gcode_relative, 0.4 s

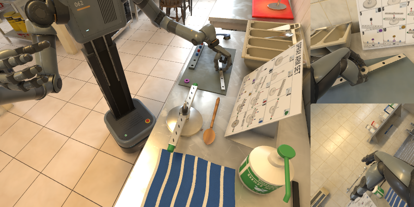R 546 -280 1349, 30 95 11, 93 -32 18, 96, tips 17 -13 122, 29 106 123, 6 107 125, -18 107 121. L 527 475 889, 29 -32 -90, -72 -69 1, 24, tips 16 -25 124, 25 -65 125, 6 -65 124, -13 -40 60. Base. Camera 955 -247 1529, -56 33 -76, 59 80 -9

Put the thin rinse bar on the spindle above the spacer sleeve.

T2 G91 G1 X3.3 Y-12.9 Z35.7 A0.0 B0.0 C0.0 S9.3
T2 M100 (thumb) -0.1 -2.7 -0.8
T2 M100 (index) 0.0 2.0 0.1
T2 M100 (middle) 0.0 0.9 0.1
T2 M100 (ring) 0.0 -1.0 -1.9
